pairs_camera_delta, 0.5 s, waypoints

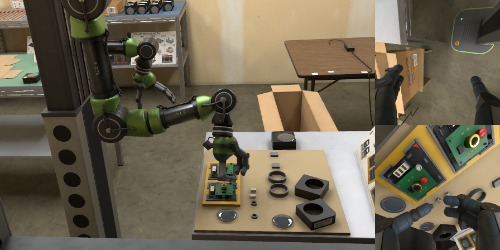R 152 160 1357, 37 84 39, 59 -54 60, 20, tips 0 -19 129, 12 18 130, -12 18 131. L -125 -80 1803, 39 84 38, -91 31 27, 126, tips 0 75 145, 12 -74 147, -12 -74 147. Base. Camera 1762, -6 -89 -45

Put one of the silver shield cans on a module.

R: position x=+7 y=-3 z=-7 rotation rx=+16.6 ry=+38.7 rz=+0.8 grip=+1 thumb thumb_x=+0 thumb_y=+0 thumb_z=+0 index index_x=+0 index_y=+0 index_z=+0 middle middle_x=+0 middle_y=+0 middle_z=-1 | L: position x=+0 y=+0 z=+0 rotation rx=+0.0 ry=+0.0 rz=+0.0 | base forward=+0 left=+0 turn_left=+0.0
